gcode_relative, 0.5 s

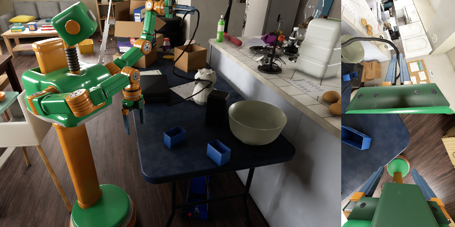R 328 34 191, 0 0 -100, 0 -100 0, 80. L 338 474 584, 100 -1 -1, 1 -14 99, 7. Camera 876 -553 743, -46 72 -53, 84 54 0

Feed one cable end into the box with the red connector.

T2 G91 G1 X0.7 Y0.1 Z4.6 A-0.2 B-1.0 C-0.5 S0.0
